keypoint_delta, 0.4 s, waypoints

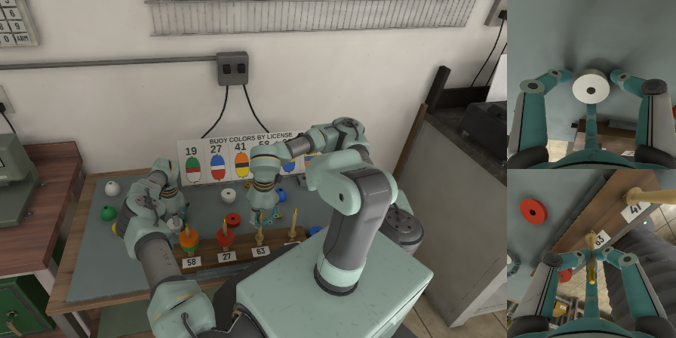R 45 738 648, 0 100 0, 44 0 -90, 5, tips 0 -10 144, 9 5 144, -9 6 144. L -251 862 740, 0 100 -1, 58 0 82, 65, tips 0 40 147, 35 -21 147, -35 -20 147. Base. Camera 890, 2 63 77, 100 -3 0

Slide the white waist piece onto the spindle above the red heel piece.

R500507499495499509504499492t500514491i481489485m519489486 L500502499483499478516499524t500483497i483510496m517510495 B500500500
